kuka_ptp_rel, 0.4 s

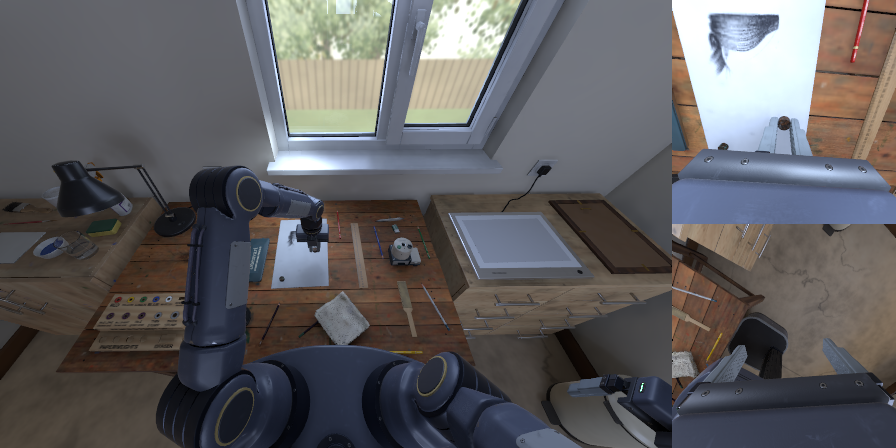R joints 35 -31 -39 120 -27 67 -17, 32 -470 283, 0 0 -100, -77 -64 0, 110. L joints -16 59 -5 84 -22 44 30, 526 80 67, 0 1 -100, 1 -100 -1, 17. Torso joints 521. Base. Head 0 50. Camera 48 -1 781, 64 0 -77, 0 -100 0

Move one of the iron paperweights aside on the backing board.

L: PTP_REL {A1 2.43, A2 4.39, A3 -0.81, A4 -0.65, A5 -0.67, A6 -4.87, A7 -0.96}
L: GRIP(0.2)
